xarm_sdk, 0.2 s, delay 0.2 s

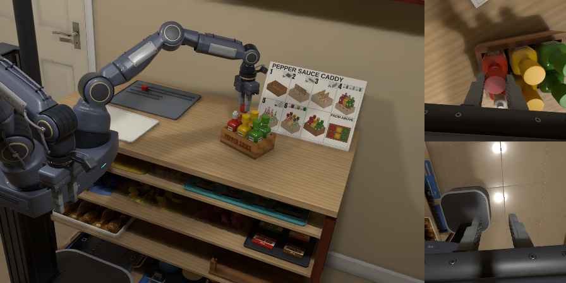R 350 -331 241, 0 0 -100, 0 -100 0, 40. L 497 597 151, 0 1 -100, 82 -57 0, 29. Base. Camera 984 -1031 962, -30 81 -50, 92 39 7
right.set_servo_cartesian([350.2, -330.7, 241.4, -180.0, 0.2, -0.1])
right.set_gripper_position(308)
left.set_servo_cartesian([497.0, 597.3, 151.2, 180.0, -0.4, 55.3])
left.set_gripper_position(227)
base.move(0.0, 0.0, 0.0)

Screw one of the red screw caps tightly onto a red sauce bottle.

right.set_servo_cartesian([350.1, -330.5, 241.5, -180.0, 0.2, -0.1])
left.set_servo_cartesian([496.8, 596.3, 148.0, 180.5, 0.0, 3.8])
left.set_gripper_position(0)
base.move(0.1, 0.0, 0.0)
